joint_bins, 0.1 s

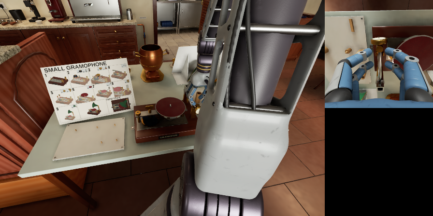R joints 49 14 125 0 41 -110, 573 -315 164, -1 0 -100, 49 87 0, 29, tips 18 -23 146, 18 22 147, -18 22 146, -18 -22 147. Torso joints 339. Base. Head -41 42. Camera 298 136 569, 56 -48 -67, -65 -76 0

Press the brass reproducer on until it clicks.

128 128 128 128 128 128 57 128 128 128 128 128 128 128 128 128 128 128 128 128 128 128 128 128 128
